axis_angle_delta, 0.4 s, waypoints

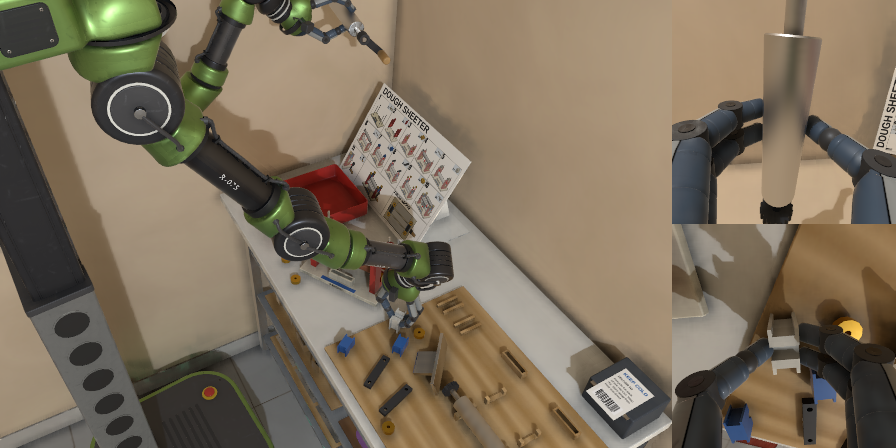R 530 -298 45, 0 0 -100, 43 -90 0, 18, tips 0 -17 145, 12 18 146, -12 17 147. L 658 121 590, 95 -25 -17, -17 4 -98, 29, tips 0 24 144, 12 -22 146, -12 -22 146. Base. Camera -94 -996 1223, 39 61 -69, 84 -55 0

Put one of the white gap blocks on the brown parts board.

right position: 0.0 -0.1 0.6; rotation: 0.05 0.13 0.99 0.5; gripper: 2.5; thumb: 0.0 -0.4 0.0; index: 0.0 0.4 0.0; middle: 0.0 0.4 0.0
left position: 0.0 0.1 0.1; rotation: -0.52 0.86 0.02 0.4; gripper: 1.5; thumb: 0.0 -3.0 -1.4; index: 0.0 2.4 -0.9; middle: 0.0 2.5 -1.1
base: 0.0 0.0 0.0
